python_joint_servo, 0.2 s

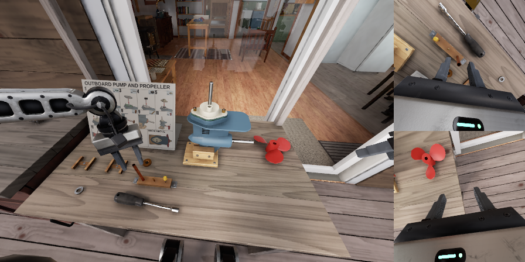R joints 136 103 -121 121 -98 89 19, 357 -439 232, 34 0 -94, 0 -100 0, 66. L joints 100 63 -112 119 -77 78 -99, 329 235 137, -22 -13 -97, -49 87 0, 40. Torso joints 374. Base. Head 5 45. Camera 121 7 510, 71 6 -71, 9 -100 0
right.servo_j([2.378, 1.803, -2.113, 2.111, -1.705, 1.545, 0.338])
right.gripper.move(0.066)
left.servo_j([1.745, 1.106, -1.953, 2.078, -1.348, 1.367, -1.731])
left.gripper.move(0.040)
torso.move(0.374)
base.move(0.000, 0.000, 0.000)
head.move(0.089, 0.783)

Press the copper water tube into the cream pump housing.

left.servo_j([1.689, 1.090, -1.974, 2.061, -1.399, 1.316, -1.727])
